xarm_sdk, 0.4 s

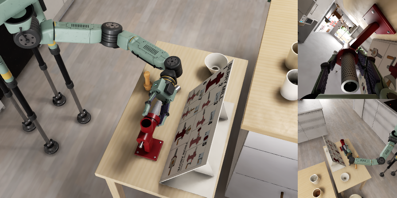R 897 37 136, 36 -93 0, 68 26 -69, 57. Base. Camera 1354 -426 1178, -41 40 -82, 75 65 -5
arm.set_servo_cartesian([896.6, 37.4, 135.5, -90.0, 46.5, -159.0])
arm.set_gripper_position(400)
base.move(0.0, 0.0, 0.0)

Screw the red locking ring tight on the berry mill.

arm.set_servo_cartesian([896.6, 37.4, 135.6, -88.3, 69.3, -157.5])
arm.set_gripper_position(356)
base.move(0.2, -0.1, 0.0)
